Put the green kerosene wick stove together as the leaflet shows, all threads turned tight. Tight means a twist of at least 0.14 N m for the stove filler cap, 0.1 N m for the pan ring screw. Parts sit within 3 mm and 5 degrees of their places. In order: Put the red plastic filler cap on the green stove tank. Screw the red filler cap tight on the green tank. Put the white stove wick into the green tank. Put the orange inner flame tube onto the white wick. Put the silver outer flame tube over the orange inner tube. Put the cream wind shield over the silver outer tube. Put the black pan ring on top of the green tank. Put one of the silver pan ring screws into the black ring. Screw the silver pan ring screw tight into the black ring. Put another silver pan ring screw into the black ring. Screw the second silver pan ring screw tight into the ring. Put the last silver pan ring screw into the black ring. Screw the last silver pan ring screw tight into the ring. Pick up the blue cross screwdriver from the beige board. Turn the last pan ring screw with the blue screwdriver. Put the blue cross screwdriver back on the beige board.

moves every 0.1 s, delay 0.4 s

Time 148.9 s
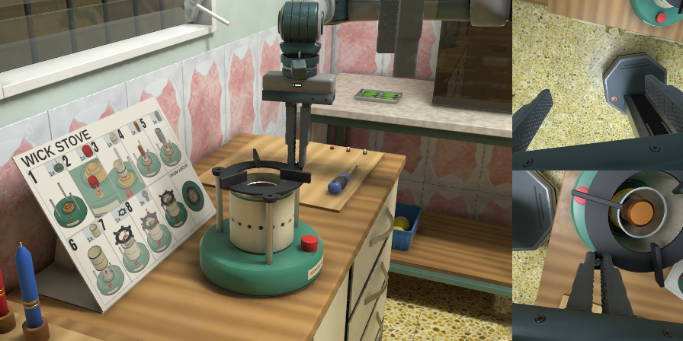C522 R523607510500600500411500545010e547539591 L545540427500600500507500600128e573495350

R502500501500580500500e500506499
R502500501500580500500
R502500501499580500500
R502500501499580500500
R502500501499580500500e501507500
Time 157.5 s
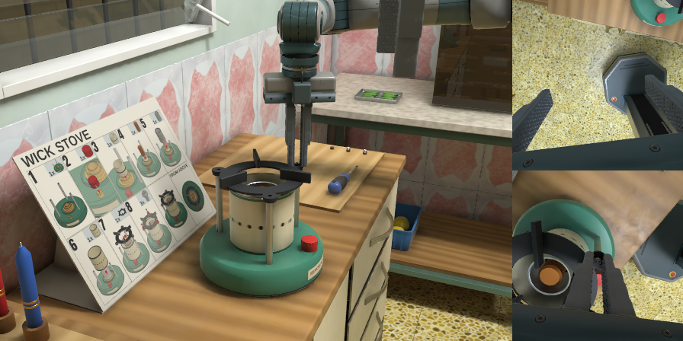C522 R523607510500600500600500505022e547544591 L545540427500600500507500600128e573495350

R501492501
R501482502500499500500
R503463505500498500500
R506452513500495500507
R512462532500489500500
R519483552500482500500e523490547
R524505568500476500500e535502563
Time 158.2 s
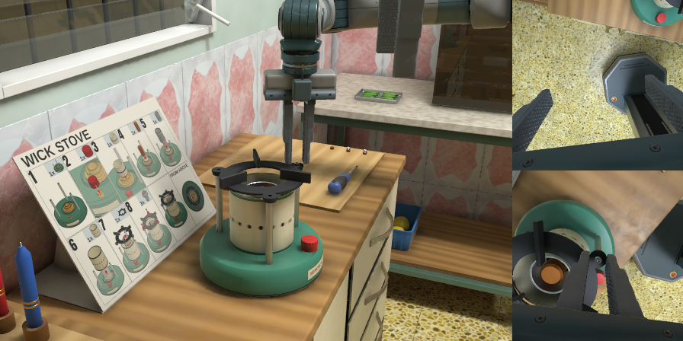C522 R523601510500600500600500506022e547542591 L544540427500600500507500600128e573495350

R526517576500474500500
R527523578500473499500
R528524577500473499500
R528524576500473499500
R528524576501473500500
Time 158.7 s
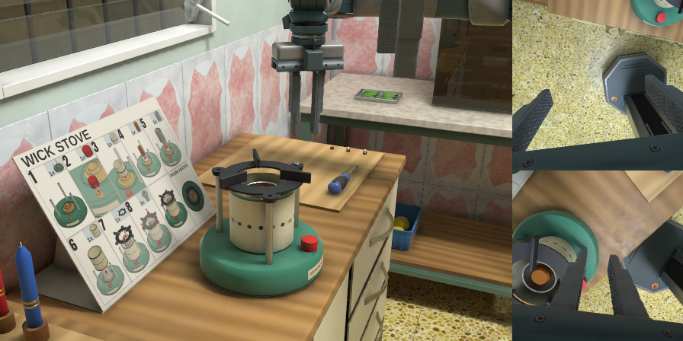C522 R530597531499600500595501531029e556538608 L545540427500600500507500600128e573495350

R528524577501473500500
R528525577501473500500e568502550
R528525577501473500500e572500547
R528525577500473500500e573496541
R528524577500472500500
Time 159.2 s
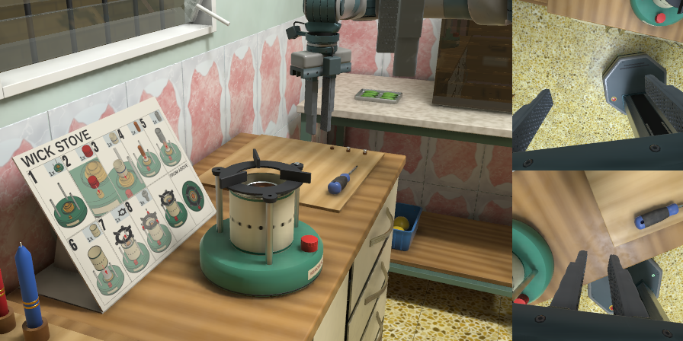C522 R540606557499600500580501560029e579542633 L545540427500600500507500600128e573495350

R527524577500472500500
R527524577501472500500
R527524576501473500500
R528524576501473500500
R527524576501473500500
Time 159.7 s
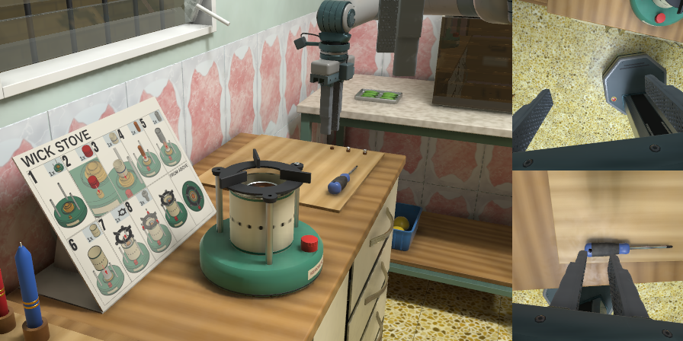C522 R550616586500600499554501584029e609541649 L545540427500600500507500600128e573495350

R528524577501473500500
R527524577501472500500
R527524577501472500500
R527525575501473501500
R525531568501476501500
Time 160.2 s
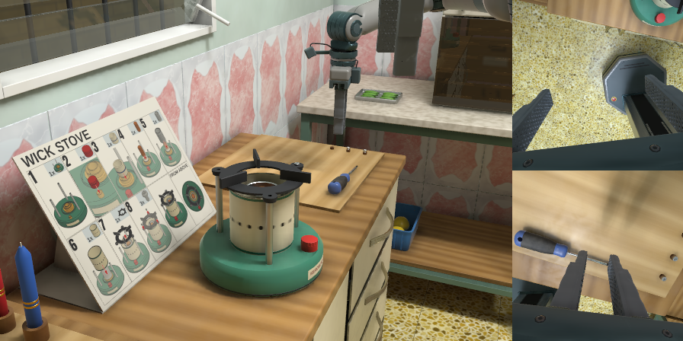C522 R561626615500600499520501598029e634538655 L545540427500600500507500600128e573495350

R521536558501479501500
R515537539501485500500
R509532522
R504521509
hold
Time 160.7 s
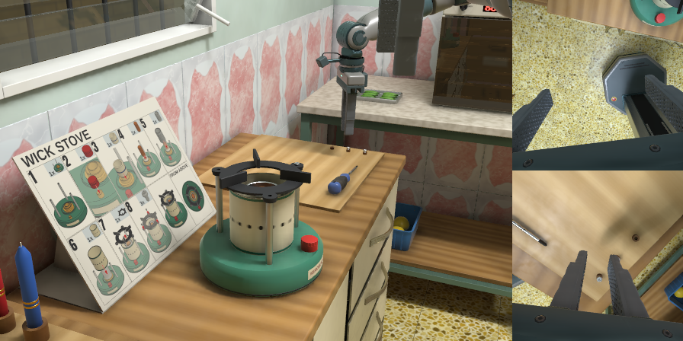C522 R571637643500600499487501599029e647534656 L545540427500600500507500600128e573495350

hold
hold
hold
R501499499
hold
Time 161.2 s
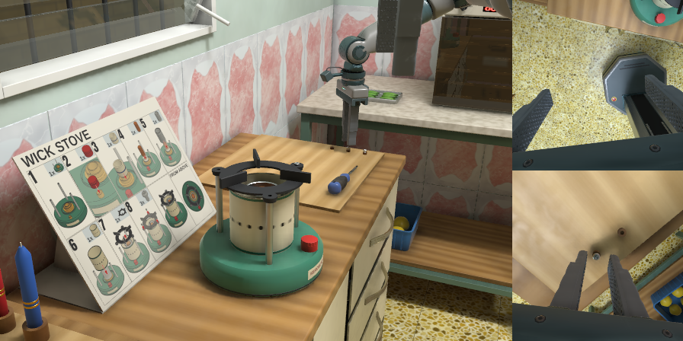C522 R573646649500600500479500598029e646535656 L545540427500600500507500600128e573495350

hold
R501499498
R501499496
hold
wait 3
R500503499
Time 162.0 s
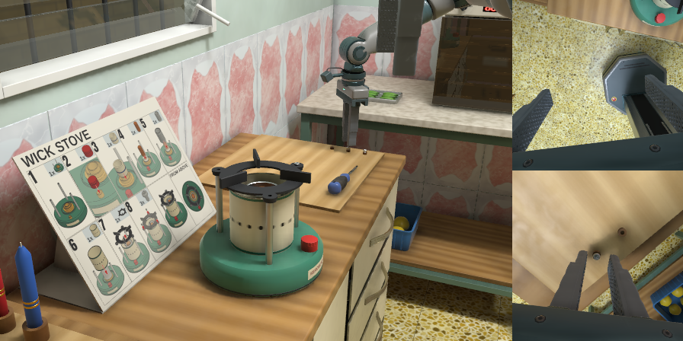C522 R573646648500600500479500598029e646535656 L545540427500600500507500600128e573495350

R500507499
R501510499
R501511499
hold
R501504500
hold
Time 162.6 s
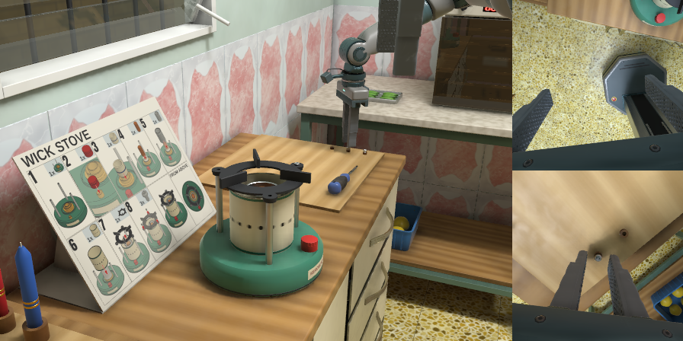C522 R573648648500600500479500598029e645536655 L545540427500600500507500600128e573495350

hold
hold
R501498499
hold
hold
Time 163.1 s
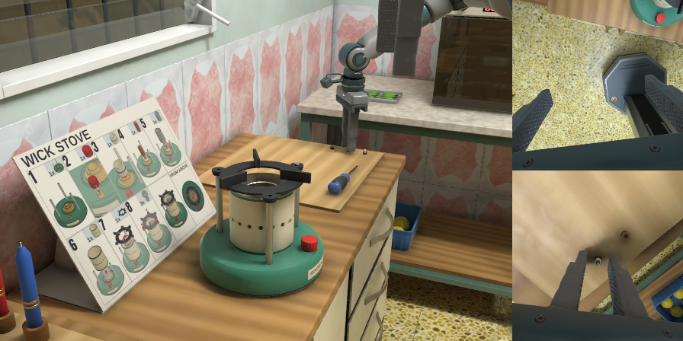C522 R573650648500600500479500598029e644537655 L545540427500600500507500600128e573495350

R501498500500500500493
hold
R501498500500500500493
hold
R501498499500500500494
hold
R501499499500500501496
hold
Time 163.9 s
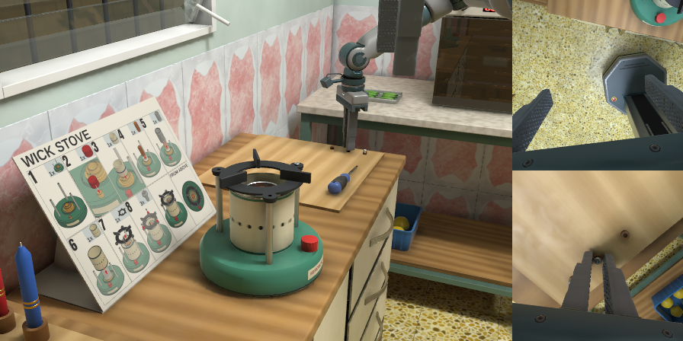C522 R573650648500600500479500598015e645537655 L545540427500600500507500600128e573495350

R501498499
R501493499500500500500
R501487499
R500482499
R501480499
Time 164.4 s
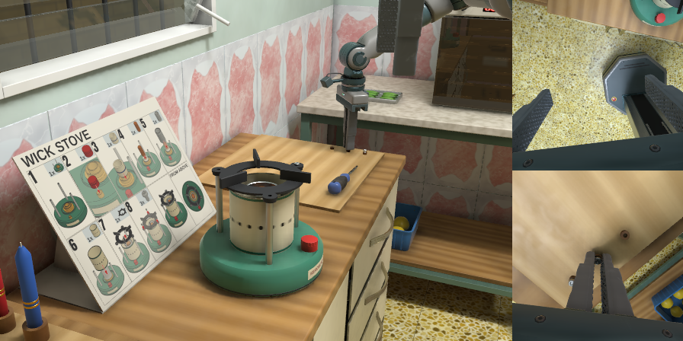C522 R573649648500600500479500598010e645536655 L545540427500600500507500600128e573495350

R500484499
hold
hold
R501498499
hold
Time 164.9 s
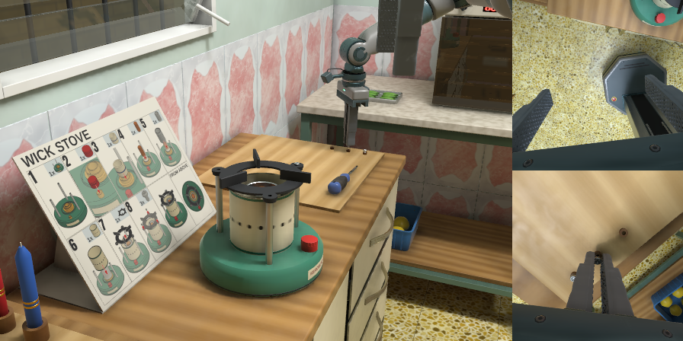C522 R573645648500600500479500598010e647535656 L545540427500600500507500600128e573495350

hold
R500491497500499500500
R498483493500496500500
R489474480500486500500
R481470464500475500500
R471469448500464500500
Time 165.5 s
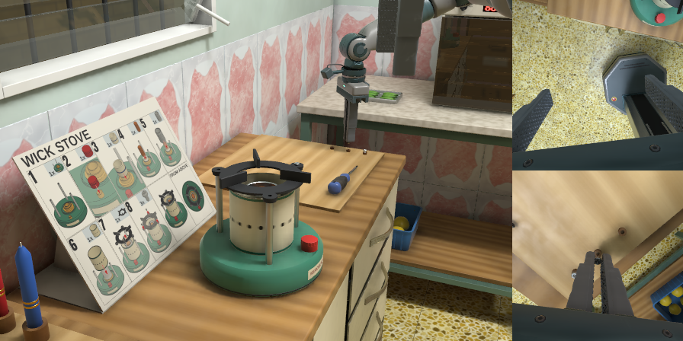C522 R573643648500600500479500598010e647535656 L545540427500600500507500600128e573495350

R465470439501458500500
R462471434500454500500e453511497
R461472431500452500500
R461472431500451500500
R462472431500451500500
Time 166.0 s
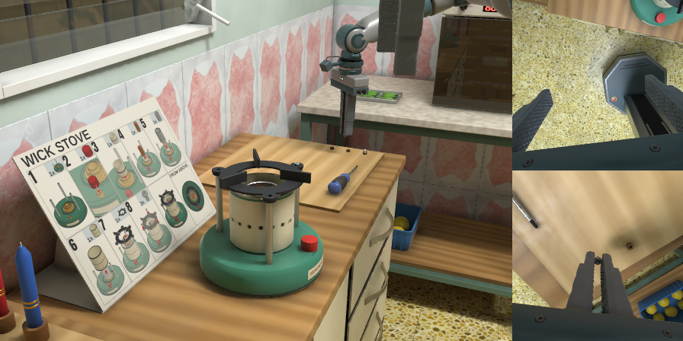C522 R565633635500600500449500586010e642536655 L545540427500600500507500600128e573495350

R462472431500452500500
R461472431500452500500
R461472430500452500500e430504476
R461472430500451500500e428501471
R461472430500451500500e428496467
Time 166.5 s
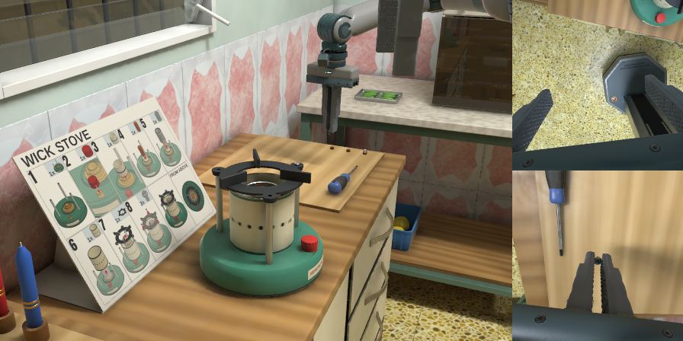C522 R551624612500600500410500544010e621540653 L545540427500600500507500600128e573495350

R462473430500451500500
R461473431500452501500
R462473431500452501500
R461472431499452501500
R462472431499452501500
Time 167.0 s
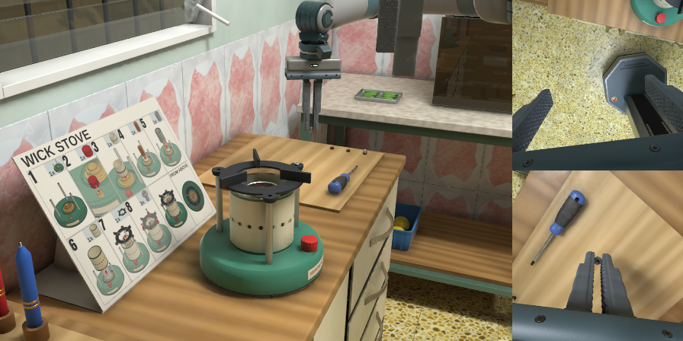C522 R533613584500600500403500475010e594540642 L545540427500600500507500600128e573495350

R461472431499451501500e442486444
R461473431500451501500
R461473431500451501500
R462473431500452501500
R462472431500452501500
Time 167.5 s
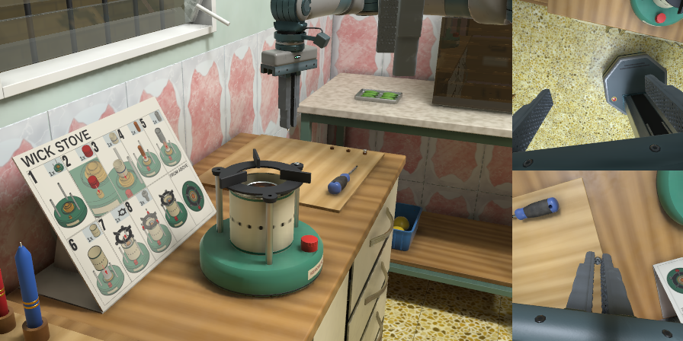C522 R519603560500600500432500426010e570537625 L545540427500600500507500600128e573495350

R462472431500451501500
R461472431500451501500
R462474432500451501500
R463482433500453501500e473486422
R465495438500456501500
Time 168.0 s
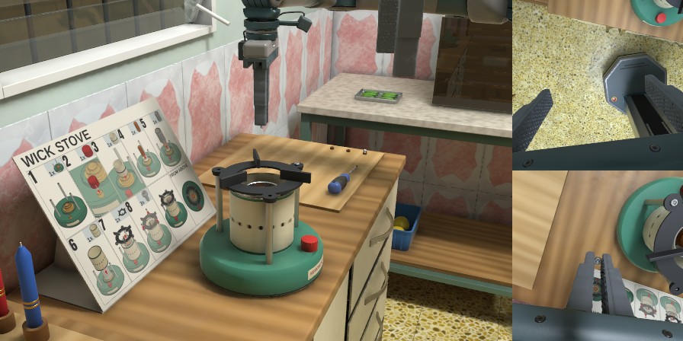C522 R502592532500600500497500400010e551531601 L545540427500600500507500600128e573495350

R474519455500467501500
R485542474
R494548491499491501500
R499542499
R501525502499499501500
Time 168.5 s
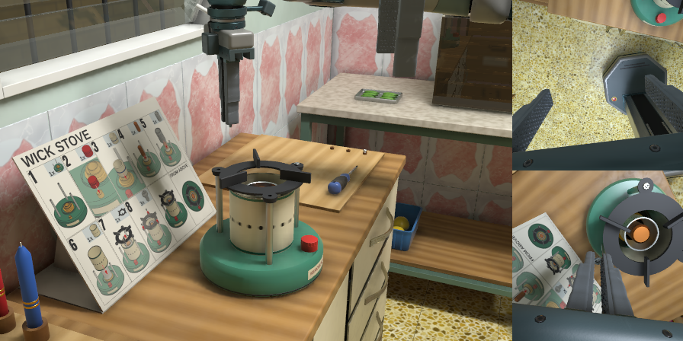C522 R488586509501600500551500414010e540527573 L545540427500600500507500600128e573495350

hold
hold
R501501500
R501500501
hold
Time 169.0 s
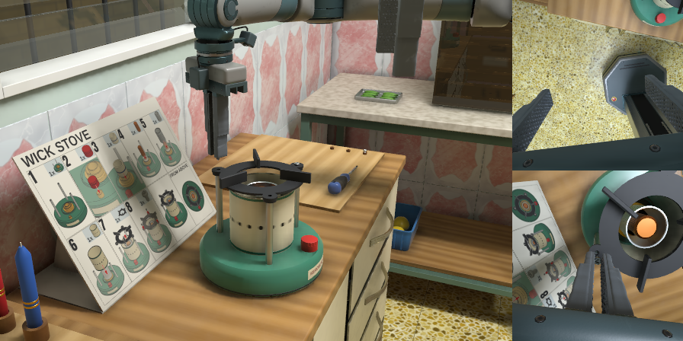C522 R485601504500600500561500421010e540536570 L545540427500600500507500600128e573495350

hold
hold
R502499502
R502499503
hold
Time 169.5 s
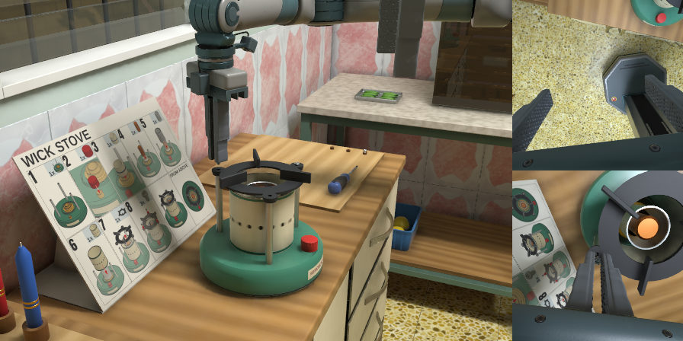C522 R485602504500600500561500421010e540536570 L545540427500600500507500600128e573495350

R502499503
hold
hold
hold
R501501501500498500500
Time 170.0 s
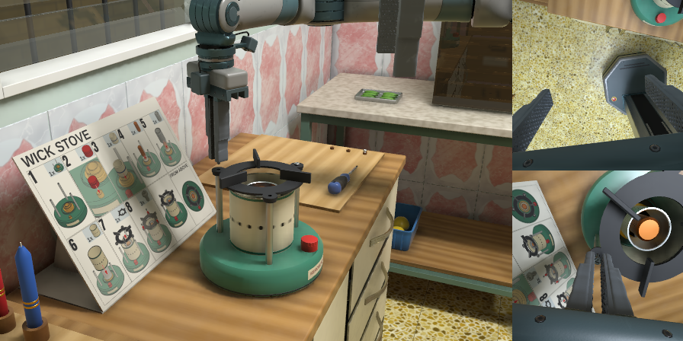C522 R485602505500600500561500421010e540536571 L545540427500600500507500600128e573495350

R501503501500497500500
R501505500500496500500
R501505500500495500500
R501504500
hold
hold
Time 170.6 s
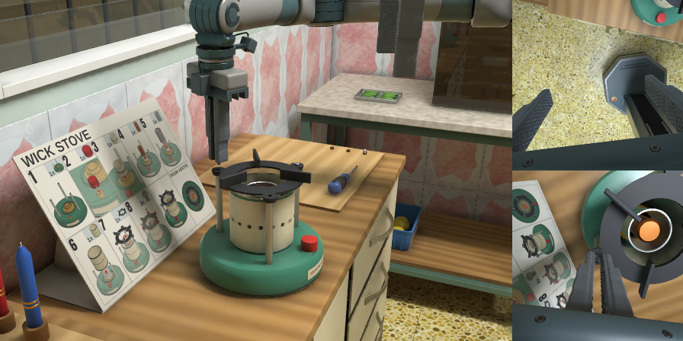C522 R485603505500600500563500422010e540537571 L545540427500600500507500600128e573495350

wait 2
R502501501
R502504501
R501506501
R501507502
hold
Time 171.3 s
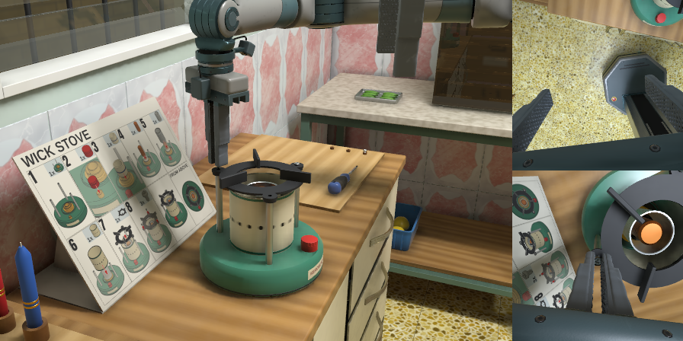C522 R485604505500600500565500424010e540537570 L545540427500600500507500600128e573495350

hold
hold
R502501501500510500500e500499498
R502501501500522500500
R502501501500542500500
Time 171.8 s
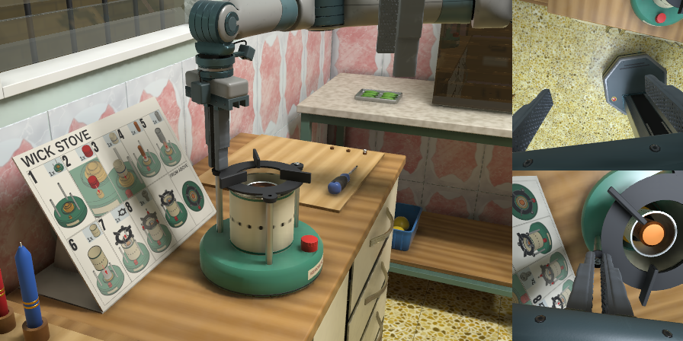C522 R485606505500600500565500424010e540538570 L545540427500600500507500600128e573495350

R502501501500559500500
R502501501500572500500e500505497
R502501501500579500500
R502501501500581500500
R502501501500582500500e500505497
